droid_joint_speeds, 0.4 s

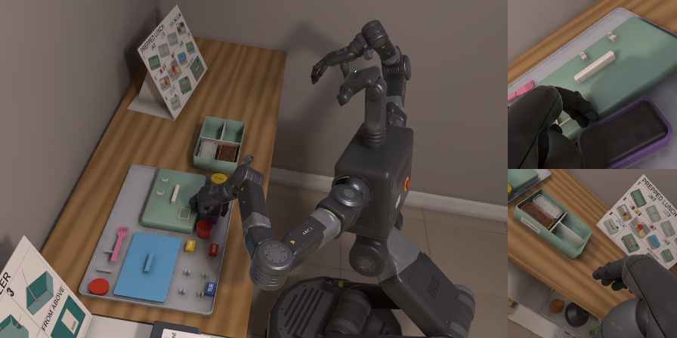R joints 140 76 -62 127 -64 103 -139, 311 -273 282, 0 -1 -100, 94 34 0, 96, tips 15 -12 123, 21 106 124, 4 106 125, -13 107 122, -28 104 102. L joints 109 80 -90 135 62 -74 77, 451 286 47, 4 -15 -99, -97 -26 0, 64, tips 15 -7 124, 24 -86 125, 7 -86 125, -10 -40 66, -21 -39 59. Torso joints 145. Base. Camera -129 1528 1321, 27 -73 -62, -89 -44 12

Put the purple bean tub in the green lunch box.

[0.00, 0.00, 0.00, 0.00, 0.00, 0.00, 0.00, 0.00, 0.000, 0.000, 0.000, 0.000, 0.000, 0.000, 0.000, 0.000, 0.000, 0.000, 0.000, 0.000, 0.000, 0.000, 0.000, 0.00, 0.00, 0.00, 0.00, 0.00, 0.00, 0.00, 0.45, 0.000, -0.016, 0.000, 0.000, 0.013, 0.000, 0.000, 0.014, 0.000, 0.000, 0.000, 0.000, 0.000, 0.000, 0.000, 0.000, 0.000, 0.000, 0.000]
